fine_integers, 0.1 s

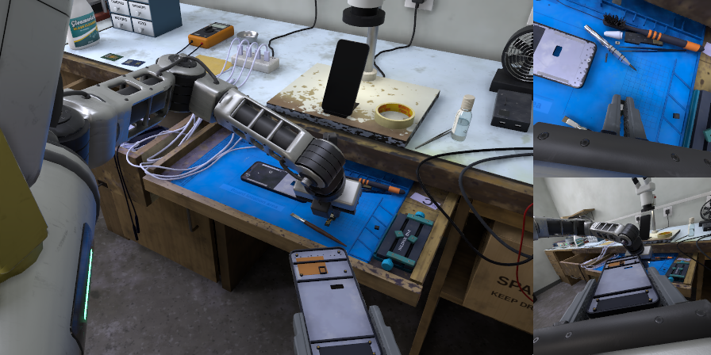R 345 2 173, 13 99 -3, 99 -13 0, 75. L 478 345 19, 32 39 -86, 78 -63 0, 7. Camera 205 -268 604, 18 78 -61, 97 -23 -1
34531,171,17332,-13243,-11641,-12901,7546,47848,34505,1938,-25559,-12260,-6900,665

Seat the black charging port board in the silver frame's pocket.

34868,425,17483,-13245,-11639,-12899,6559,47852,34524,2193,-25588,-12267,-6850,639
